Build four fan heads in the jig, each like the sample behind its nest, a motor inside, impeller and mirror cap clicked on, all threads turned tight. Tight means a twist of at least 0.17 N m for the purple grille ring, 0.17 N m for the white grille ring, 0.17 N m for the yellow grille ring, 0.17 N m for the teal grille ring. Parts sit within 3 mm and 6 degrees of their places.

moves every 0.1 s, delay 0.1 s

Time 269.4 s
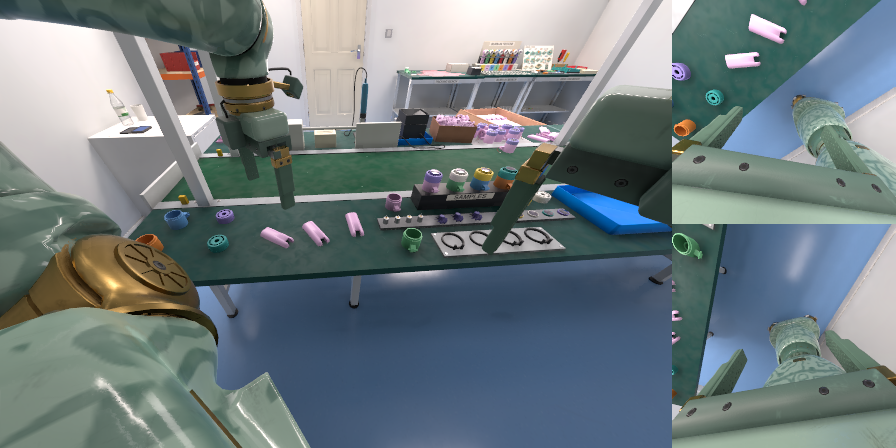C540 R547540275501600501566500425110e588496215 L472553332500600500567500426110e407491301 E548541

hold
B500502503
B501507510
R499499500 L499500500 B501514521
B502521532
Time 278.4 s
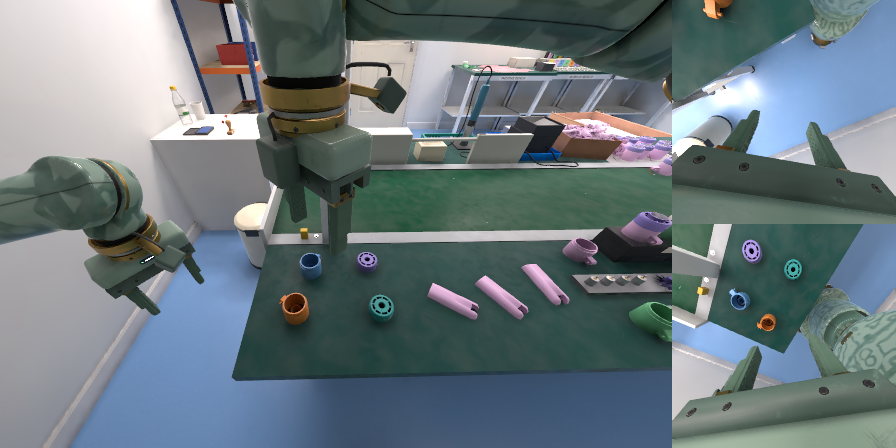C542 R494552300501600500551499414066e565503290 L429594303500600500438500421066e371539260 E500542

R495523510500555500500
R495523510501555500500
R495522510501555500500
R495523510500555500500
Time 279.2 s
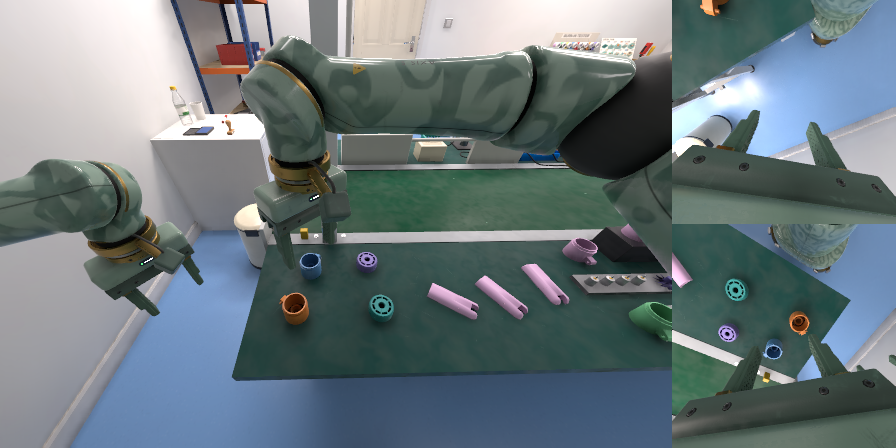C542 R490572309500600499414500450066e561519297 L429594303500600500438500421066e371539260 E500542

R495523510501555500500
R495522510500555500500
R495522510500555499500
R495523511500555499500
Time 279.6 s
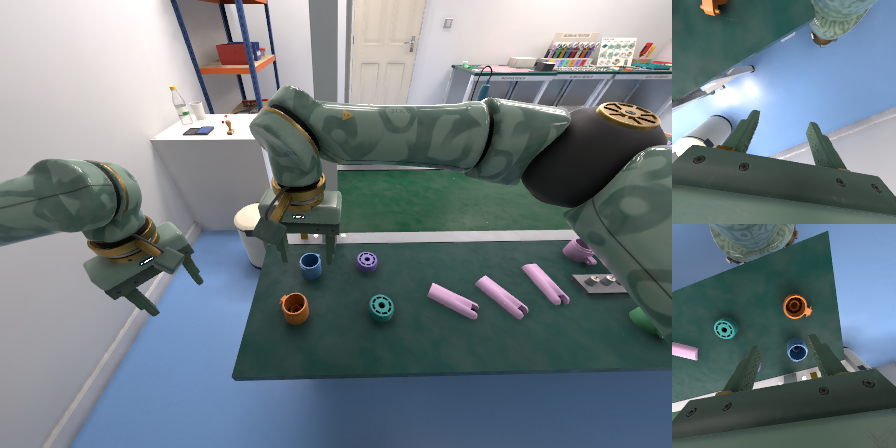C542 R488581314500600499404500526066e559528300 L429593303500600500438500421066e371539260 E500542

R494523511501555499500
R495522514501552500500
R496518526501539500500
R498514536500523500500
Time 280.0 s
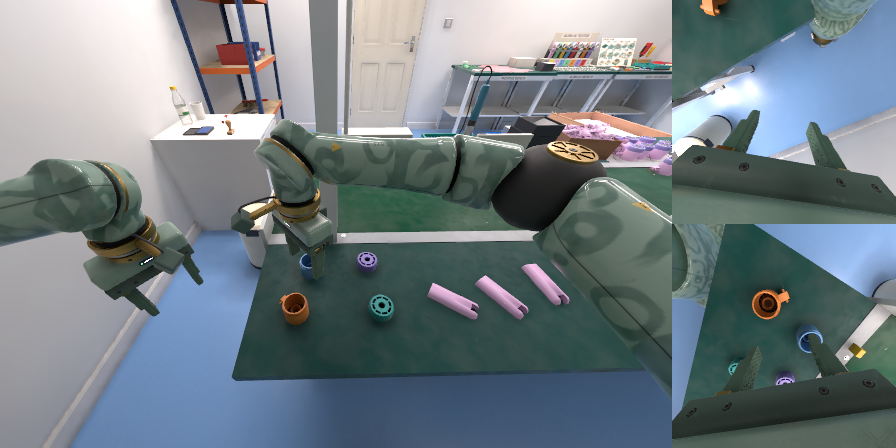C542 R485590321500600500443500582066e555536300 L429593303500600500438500421066e371539260 E500542

R499513530500509500500
R499514516
R500509505501500500500
R500503501
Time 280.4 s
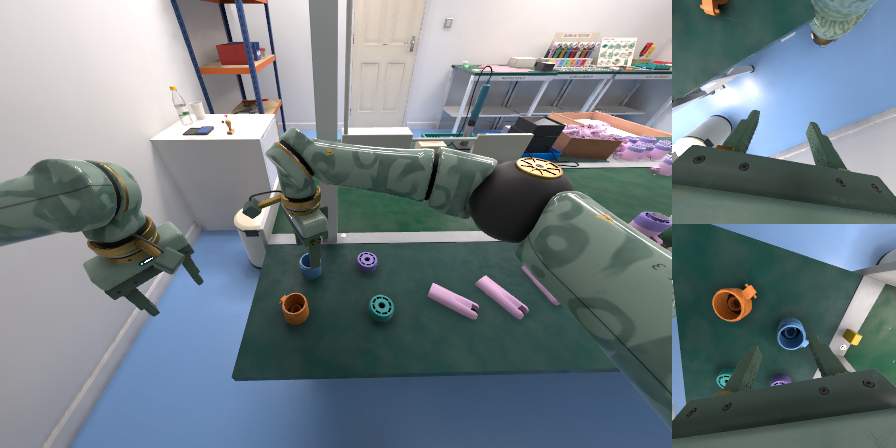C542 R485596330500600500451500587066e552540300 L429593303500600500438500421066e371539260 E500542

hold
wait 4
R500498499
hold
hold
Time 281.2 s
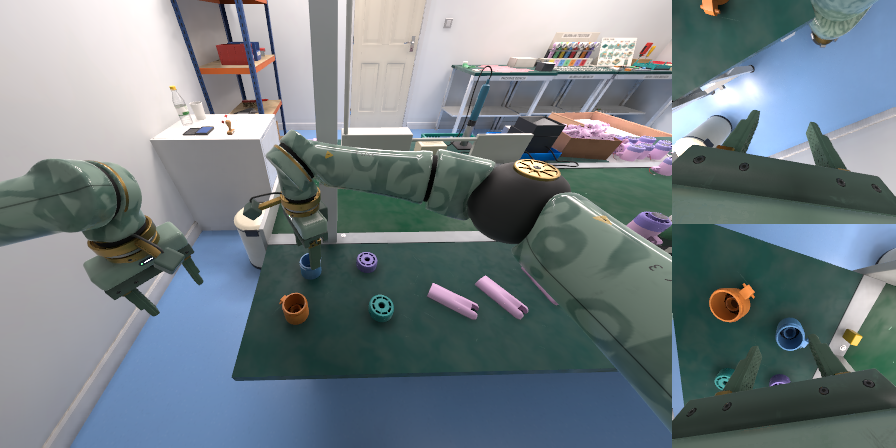C542 R485595330500600500451500587066e552539300 L429594303500600500438500421066e371539260 E500542

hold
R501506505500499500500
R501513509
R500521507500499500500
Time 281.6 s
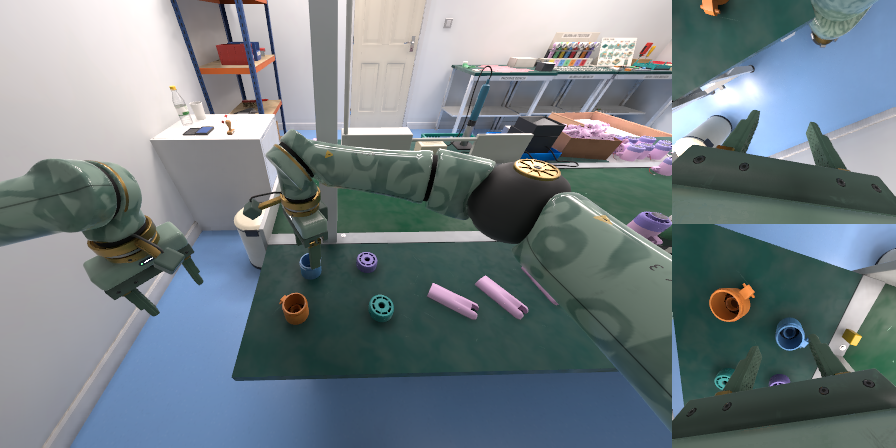C542 R485597331500600500450500587066e551541300 L429593303500600500438500421066e371539260 E500542

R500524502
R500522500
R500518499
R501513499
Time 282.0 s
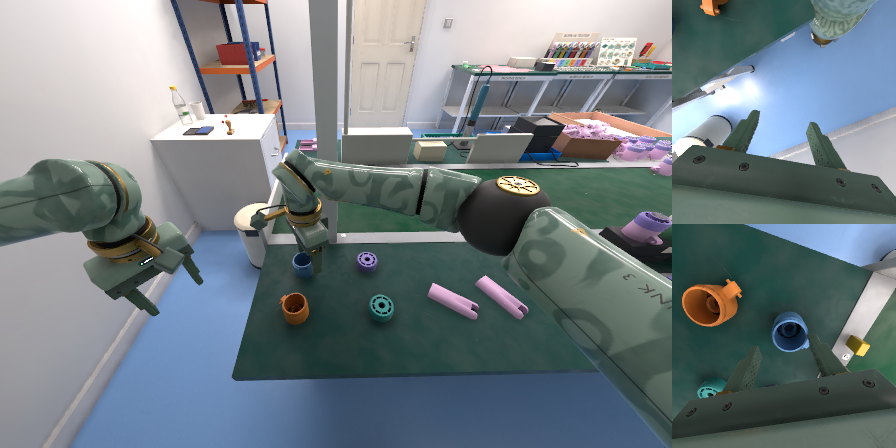C542 R485605333499600500449499586066e550545300 L429593303500600500438500421066e371539260 E500542

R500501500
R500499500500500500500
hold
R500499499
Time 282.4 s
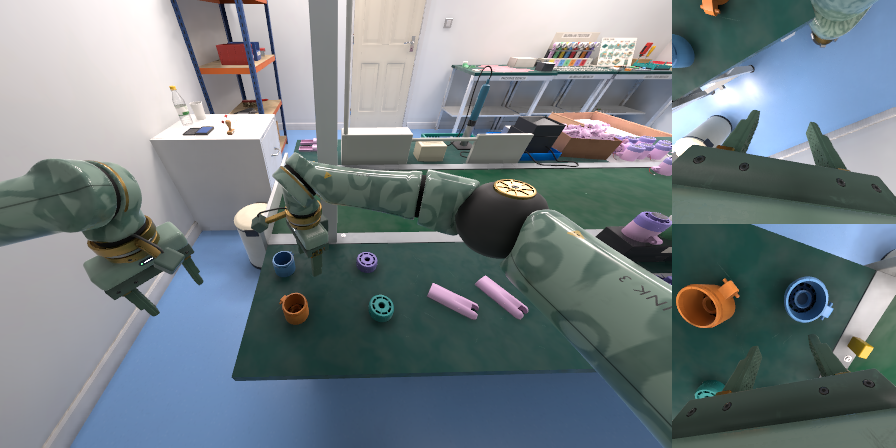C542 R485606333500600500449499586066e550546300 L429593303500600500438500421066e371539260 E500542

R500499499
R499497499 L498499500
R497492500 L490500500
R491487500 L480500500
R480484501 L470500500
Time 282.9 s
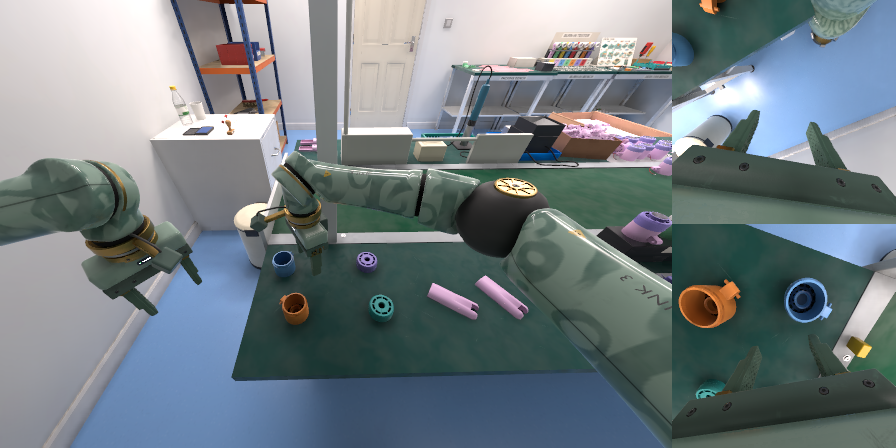C542 R484604333499600500450500586066e548544300 L426594303500600500438500421066e370539256 E500542

R470484502500500499500 L467500501
R467485502 L471500501
R471489502 L480500501
R482499501 L491500500
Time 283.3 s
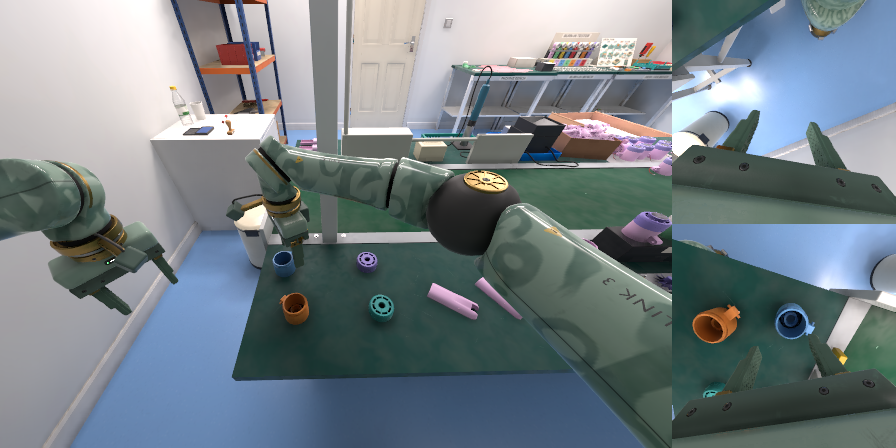C542 R471597333501600500450501586066e533540295 L413594304500600500438500421066e367540249 E500542

R492507501
hold
R499501500
L500499499
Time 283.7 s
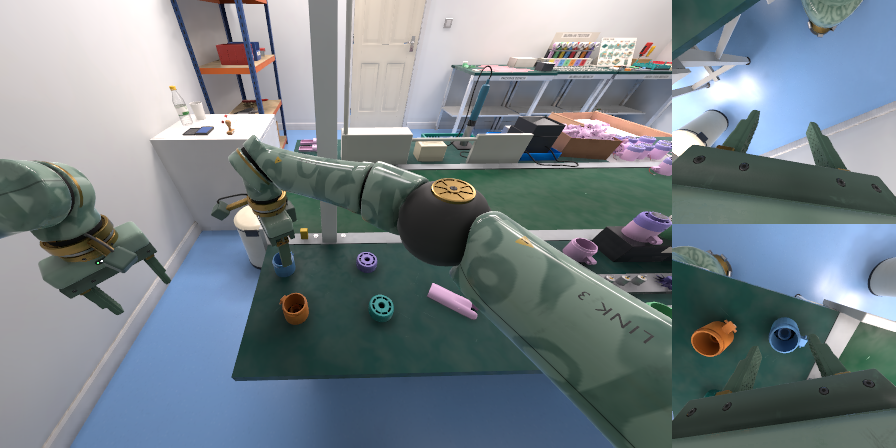C542 R469599334500600500450500586066e529542294 L413594304500600500438500421066e366540248 E500542

hold
hold
R501509500500501500500
R500519500500502500500
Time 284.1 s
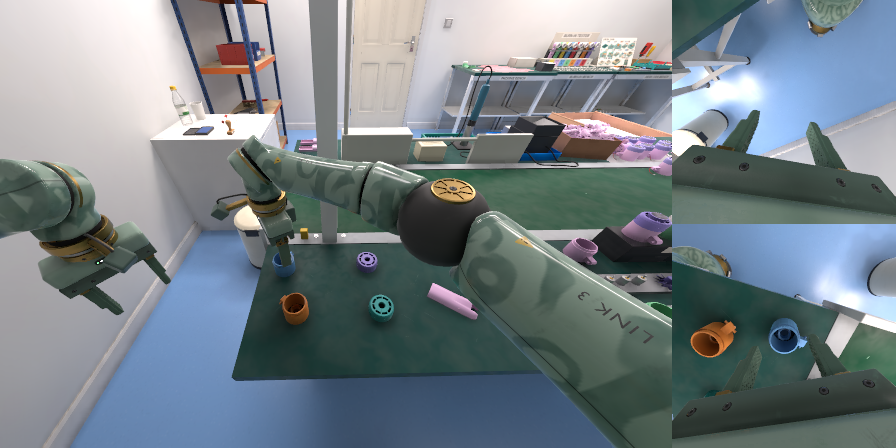C542 R469600334500600500450500587066e529543294 L413594304500600500438500421066e366540248 E500542

R500523500
R500520499
R500512499
R500503499500500500474
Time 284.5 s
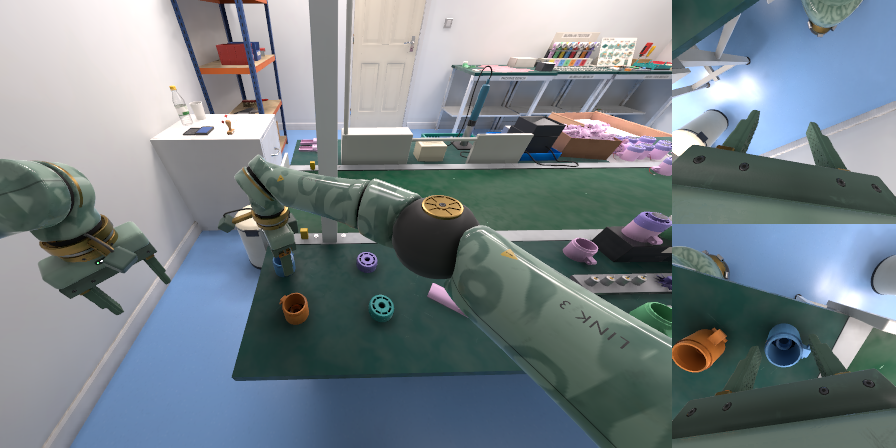C542 R469609334500600500451500587066e528547293 L413594304500600500438500421066e366540248 E500542

hold
hold
hold
R500498500 L502499500
R501490500 L511499500
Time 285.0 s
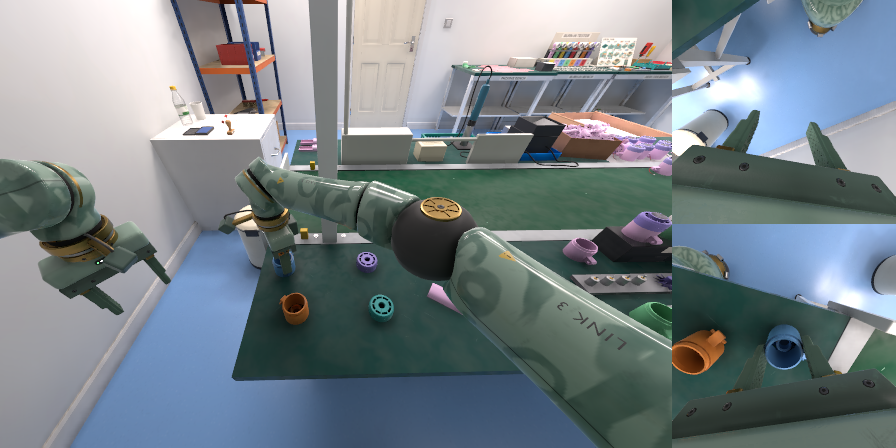C542 R469608334500600500451501587048e528547293 L413594304500600500438500421066e366540249 E500542

R503480499500498500500 L522499500
R515471495500488500500 L538500500
R528470490500477501500 L549500500
R543478486500465501500 L556500500
